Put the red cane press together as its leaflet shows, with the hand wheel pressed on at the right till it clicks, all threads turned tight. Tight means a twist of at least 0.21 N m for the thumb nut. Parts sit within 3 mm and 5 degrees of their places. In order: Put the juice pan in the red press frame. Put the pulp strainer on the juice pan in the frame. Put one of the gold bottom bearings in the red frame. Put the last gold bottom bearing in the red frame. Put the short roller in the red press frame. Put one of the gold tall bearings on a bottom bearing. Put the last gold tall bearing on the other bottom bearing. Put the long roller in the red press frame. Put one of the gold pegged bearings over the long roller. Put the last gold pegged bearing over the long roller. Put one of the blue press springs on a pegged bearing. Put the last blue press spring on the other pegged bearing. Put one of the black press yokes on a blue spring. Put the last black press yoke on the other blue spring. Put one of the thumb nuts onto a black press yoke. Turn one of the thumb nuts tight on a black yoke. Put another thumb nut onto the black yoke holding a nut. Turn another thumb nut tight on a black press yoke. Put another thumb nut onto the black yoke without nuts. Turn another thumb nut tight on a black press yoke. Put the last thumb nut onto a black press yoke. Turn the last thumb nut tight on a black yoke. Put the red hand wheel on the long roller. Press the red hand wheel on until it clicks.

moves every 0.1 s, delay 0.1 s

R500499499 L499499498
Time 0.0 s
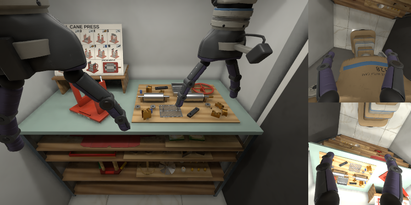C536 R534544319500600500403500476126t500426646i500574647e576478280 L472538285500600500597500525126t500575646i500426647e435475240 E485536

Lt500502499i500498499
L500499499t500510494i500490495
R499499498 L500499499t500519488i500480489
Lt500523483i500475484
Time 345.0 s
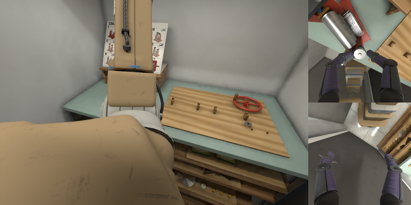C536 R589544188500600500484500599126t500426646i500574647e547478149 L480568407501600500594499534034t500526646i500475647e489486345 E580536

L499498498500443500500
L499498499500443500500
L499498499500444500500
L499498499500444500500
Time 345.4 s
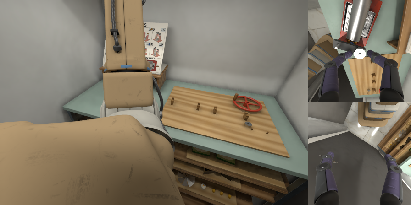C536 R589544188500600500484500599126t500426646i500574647e547478149 L480568407501600500535499594036t500527646i500474647e485485343 E580536

L499498499500443500500
L500499499500442500500
L500499499499443500500
L499498499499444500500
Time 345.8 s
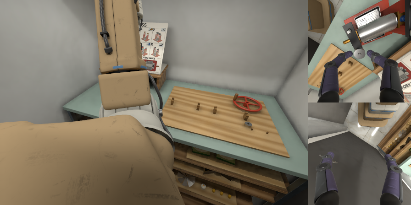C536 R589544188500600500484500599126t500426646i500574647e547478149 L480568407501600501461500592036t500527646i500474647e481486343 E580536

L499499498500444500500
L499499498500444500500
L499498499499442500500
L499498499499443500500e497506506
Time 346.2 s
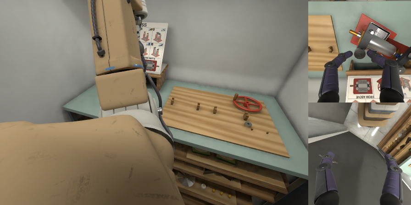C536 R589544188500600500484500599126t500426646i500574647e547478149 L480568407500600501402500521036t500527646i500474647e478488345 E580536

L499499499500443500500
L499499499500443500500
L499498499500444499500
L499499498500443499500
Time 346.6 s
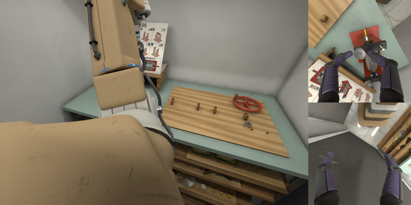C536 R589544188500600500484500599126t500426646i500574647e547478149 L480568407500600500415500448036t500527646i500474647e475491347 E580536

L500499498500444500500t500495500i500505500
L500499499499449500500
L499498499499460500500t500495500i500505500e502506505
L499498498500476500500t500495500i500505500
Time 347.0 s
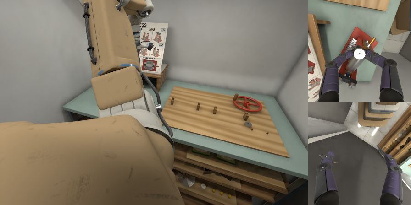C536 R589544188500600500484500599126t500426646i500574647e547478149 L480568407500600501482501402032t500525646i500476647e473495350 E580536

Lt500499500i500505500
L499499499500499500500t500497499i500505498
L499499499t500494498i500512496
L499499499500503500500t500489496i500517493
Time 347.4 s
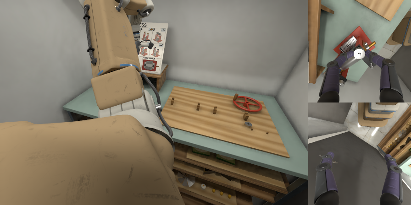C536 R589544188500600500484500599126t500426646i500574647e547478149 L480568407500600500512500401026t500521646i500479647e473495351 E580536

L499498498500519500500
L499498498500537500500t500489496i500517494
L499498498501548500500
L499498498501555500500
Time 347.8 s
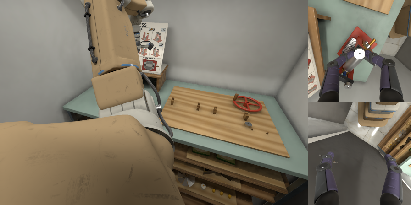C537 R589544188500600500484500599126t500426646i500574647e547478149 L480568407500600500484500401023t500520646i500480646e473494350 E580536

L499498499500556500500
L499498499500557500500
L499498499500557500500
L499498499501557500500
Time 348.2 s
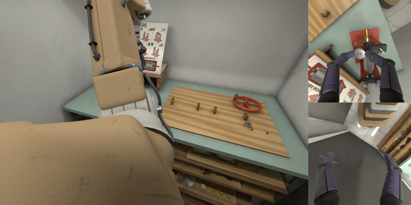C536 R589544188500600500484500599126t500426646i500574647e547478149 L480568407500600500416500446023t500520646i500481646e475491347 E580536

L499498499501557500500e510492493
L499498499501557500500
L499498498500557500500
L499498499500556500500
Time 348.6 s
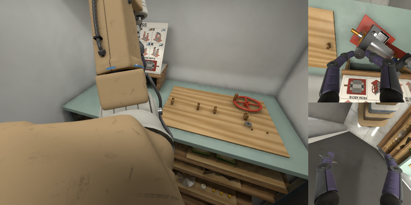C536 R589544188500600500484500599126t500426646i500574647e547478149 L480568407500600500404500529023t500520646i500481646e479487345 E580536

L499498499501556500500
L499498499501557500500
L499498499501556500500
L499498499501556500500
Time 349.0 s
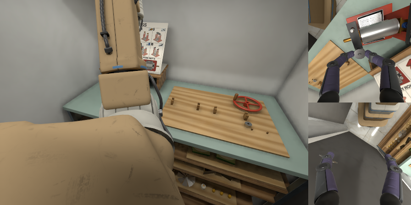C536 R589544188500600500484500599126t500426646i500574647e547478149 L480568407500600500459500591023t500520646i500481646e482486344 E580536

L499498499501556500500
L499498499500557500500
L500498499500557500500
L499498499501557500500
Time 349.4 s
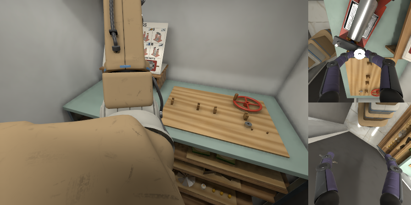C536 R589544188500600500484500599126t500426646i500574647e547478149 L480568407500600500531500595023t500520646i500481646e486485344 E580536

L499498499501556500500
L499498498500556500500t500492498i500512496
L499498498500548500500t500497499i500504499
L499498499500538500500t500501500i500499500
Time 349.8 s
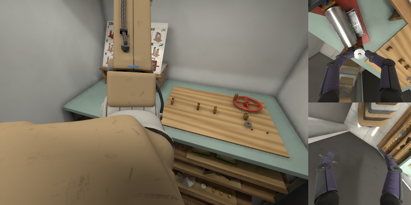C536 R589544188500600500484500599126t500426646i500574647e547478149 L480568407500600500592500538023t500520646i500481646e490486345 E580536

L500498499500506499500t500503500i500497500
L499498499500475499500t500505500i500495500
L499498498500458500500
L499499498500451500500t500502500
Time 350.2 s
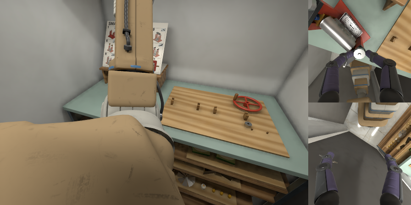C536 R589544188500600500484500599126t500426646i500574647e547478149 L480568407501600500599499516029t500523646i500477647e490486345 E580536

L500499499500449500500t500501500
L499498499500449500500i500499500
L499498499500449500500
L499498499500450500500
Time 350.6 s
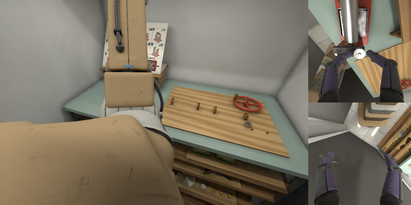C536 R589544188500600500484500599126t500426646i500574647e547478149 L480568407500600500561500579034t500526646i500475647e487485344 E580536

L499498499500450500500
L499498499500451500500t500495500i500505500
L500499499500456500500
L500499498500465500500t500495500i500505500
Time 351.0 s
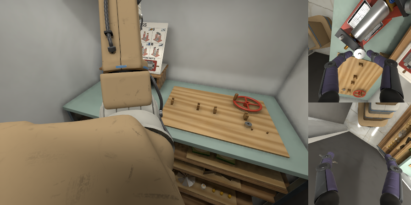C536 R589544188500600500484500599126t500426646i500574647e547478149 L480568407501600500490500599034t500525646i500475647e483486343 E580536

L499498498500479500500t500498500i500505500
Lt500497499i500504499
Lt500493498i500510497
Lt500489496i500515494
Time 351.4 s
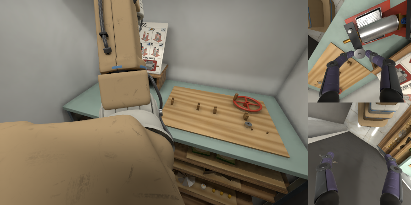C536 R589544188500600500484500599126t500426646i500574647e547478149 L480568407501600500457500590026t500522646i500479647e481486343 E580536

L499499499500502500500t500486495i500520492
L499498499500510500500t500478490i500531484
L499498499500519500500t500473487i500538479
L499498499500521500500
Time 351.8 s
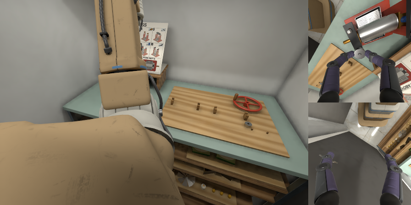C536 R589544188500600500484500599126t500426646i500574647e547478149 L480568407500600500463500593023t500520645i500481646e482486343 E580536

L499498498501520500500t500473487i500539478
L499498498501519500500
L499498499500519500500
L499498499500519500500
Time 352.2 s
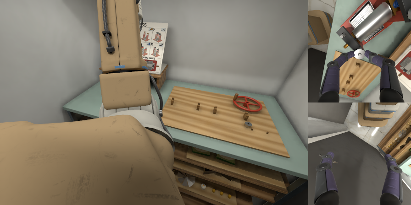C536 R589544188500600500484500599126t500426646i500574647e547478149 L480568407500600501492500600022t500520645i500481646e483485343 E580536

L499498499500518500500
L499498499500518500500
L499498499501519500500
L499498499501519500500
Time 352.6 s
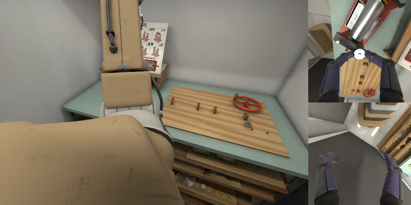C536 R589544188500600500484500599126t500426646i500574647e547478149 L480568407500600500520500598022t500520645i500481646e484486343 E580536

L499498499500518500500
L499498499500514500500
L500498499500510500500
L499498498500507500500
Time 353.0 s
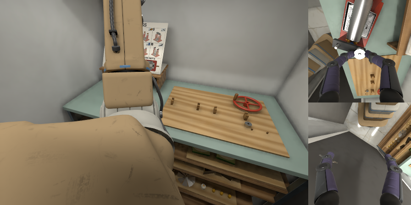C536 R589544188500600500484500599126t500426646i500574647e547478149 L480568407500600500543500590022t500520645i500481646e485485343 E580536

L499498499500499500500
hold
hold
hold
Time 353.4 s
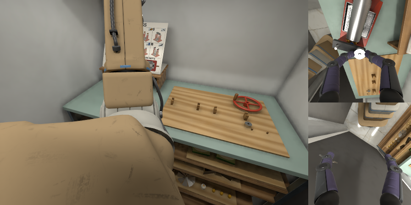C536 R589544188500600500484500599126t500426646i500574647e547478149 L480568407500600500544500590022t500520645i500481646e486486344 E580536

hold
Lt500479491i500530485
Lt500493498i500511497
Lt500501500i500499500
Lt500503500i500497500
Lt500505500i500496500
Lt500507500i500493500
hold
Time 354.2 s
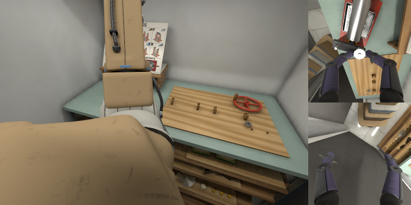C536 R589544188500600500484500599126t500426646i500574647e547478149 L480568407500600500545500589030t500524646i500477646e486486344 E580536

Lt500503500i500496500
L500497498t500502500i500497500
L502488499e492499497
L507478497501497500500e487499497
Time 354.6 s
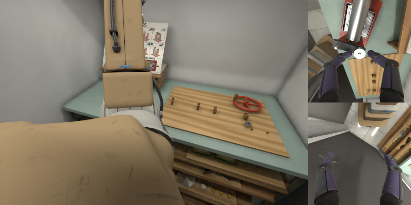C536 R589544188500600500484500599126t500426646i500574647e547478149 L480568407500600500545500589040t500529646i500472646e486485343 E580536

L522478491500487499500e493499497
L536484487499476500500e503499499
L544492486499471500500e507501503
L547498485499469500500e507504507
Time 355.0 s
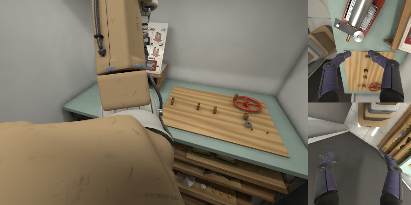C536 R589544188500600500484500599126t500426646i500574647e547478149 L492560404500600501522499598042t500530646i500471646e483484342 E580536

L545503485499469500500e508506509
L545506485500469500500e510507510
L545509486500470500500
L544513486499470499500
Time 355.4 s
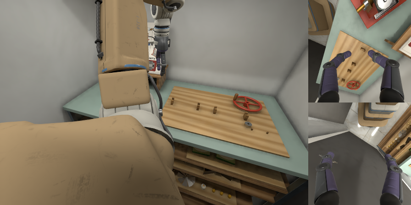C536 R588544188500600500484500599126t500426646i500574647e547478149 L509562399500600501481499598042t500530646i500471646e485486344 E580536

L543516487499469499500
L542517487500469499500
L537517488500472499500
L531516489500476499500
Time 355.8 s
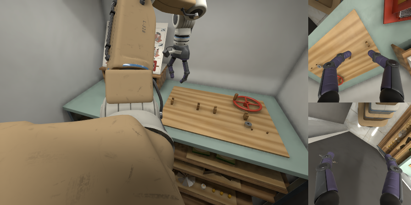C536 R588544188500600500484500599126t500426646i500574647e547478149 L528569393499600500440499580042t500530646i500471646e492491350 E580536

L524513492500482499500
L516508494500487498500
L508503496500493498500
L501500498500498499500
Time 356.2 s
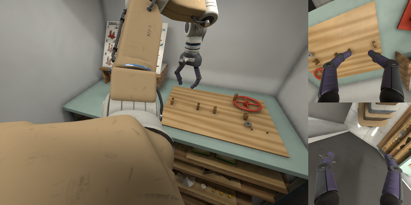C536 R588544188500600500484500599126t500426646i500574647e546478149 L539575390500600500419499559042t500530646i500471646e497496353 E580536

hold
L499498499500500500500
hold
hold
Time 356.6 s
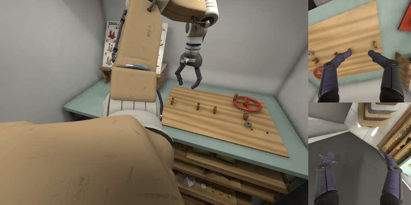C536 R588544188500600500484500599126t500426646i500574647e547478149 L540576390500600500418500557042t500530646i500471646e497496354 E580536

B500500499
B497504492
B493511480
B488518466
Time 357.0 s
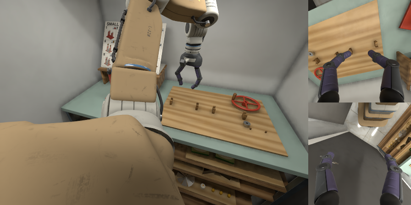C536 R588544188500600500484500599126t500426646i500574647e547478150 L540575390500600500418500557042t500530646i500471646e496496354 E580536

B483524453
B480530442
B478535433
B477538428
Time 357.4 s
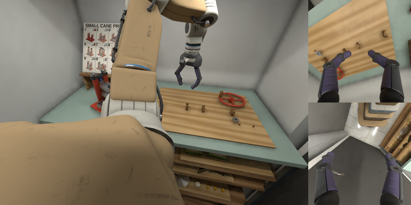C536 R588544188500600500484500599126t500426646i500574647e550478149 L540575390500600500418500557042t500530646i500471646e495496353 E580536

B476538428
B476537430
B478535434
B480531440
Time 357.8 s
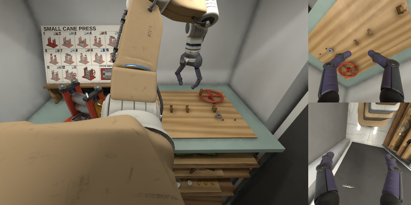C536 R588544188500600500484500599126t500426646i500574647e550478149 L540576390500600500418500557042t500530646i500471646e496496352 E580536

B483525450
B487519464
B492512479
hold
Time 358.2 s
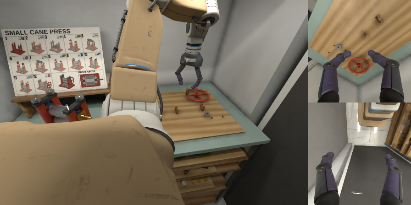C537 R589544188500600500484500599126t500426646i500574647e548478149 L541576390500600500418500557042t500530646i500471646e498496353 E580536

hold
hold
hold
hold
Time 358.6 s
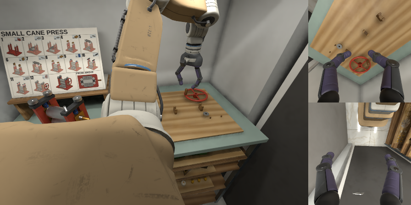C536 R588544188500600500484500599126t500426646i500574647e547478149 L540575390500600500418500557042t500530646i500471646e497496354 E580536

hold
hold
L510504493500493500500
L521510487500484500500
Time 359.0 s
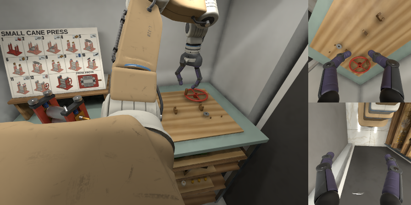C536 R588544188500600500484500599126t500426646i500574647e547478149 L540576390500600500418500557042t500530646i500471646e497496354 E580536

L531517486500477500500
L536521487500472500500
L538523488500470499500
L537523489500471499500
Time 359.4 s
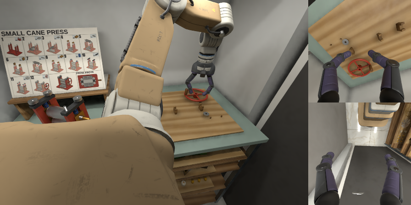C536 R588544188500600500484500599126t500426646i500574647e546478149 L555584384499600500403499523042t500530646i500471646e507501355 E580536

L531524490500474499500
L523524492500479498500
L514523495500487498500
L506518498
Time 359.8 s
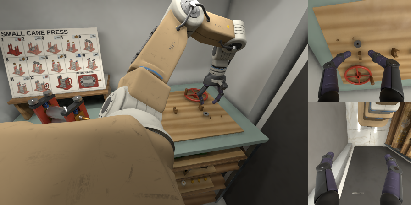C536 R588544188500600500484500599126t500426646i500574647e546478149 L567596381499600500401499488042t500530646i500471646e519508356 E580536

L501510499
hold
hold
hold
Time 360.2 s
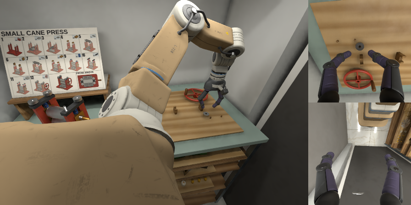C536 R588544188500600500484500599126t500426646i500574647e546478149 L568600381500600500401500486042t500530646i500471646e520512357 E580536

L499510498500501500500
L499522498
L499521499
L499514499
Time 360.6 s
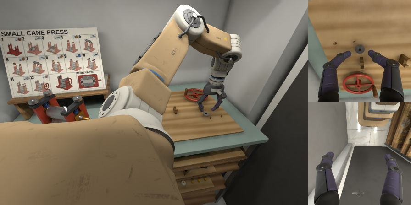C536 R588544188500600500484500599126t500426646i500574647e546478149 L568606381500600500401500487042t500530646i500471646e521514358 E580536

L499510499
L498508499
L499505499t500496500i500507499
L499503499t500498500i500502500
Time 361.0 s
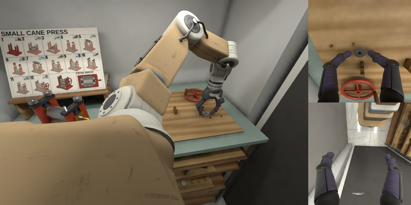C536 R588544188500600500484500599126t500426646i500574647e546478149 L568611381500600500401500487042t500530646i500471646e521517359 E580536

L499501499t500494499i500509498
Lt500500501i500499500
hold
Lt500497501i500502501
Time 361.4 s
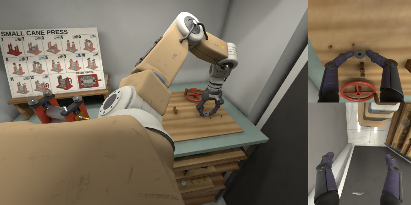C536 R588544188500600500484500599126t500426646i500574647e546478149 L568612381500600500401500487033t500526646i500476646e521518359 E580536

Lt500495500
Lt500494500
Lt500494499i500504500
Lt500494500i500504500
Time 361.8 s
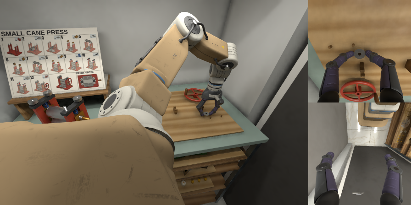C536 R588544188500600500484500599126t500426646i500574647e546478149 L568612381500600500401500487027t500522646i500478646e521518359 E580536

Lt500499500i500501500
Lt500494498i500510497
Lt500488495i500519493
Lt500483493i500525490
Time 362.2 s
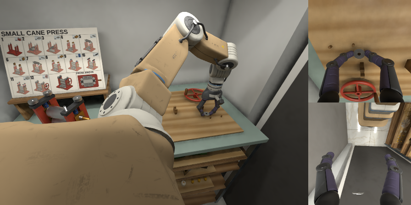C536 R588544188500600500484500599126t500426646i500574647e546478149 L568612381500600500401500487025t500520647i500478647e521518359 E580536

hold
Lt500483493i500524490
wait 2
L499494499
L499489499
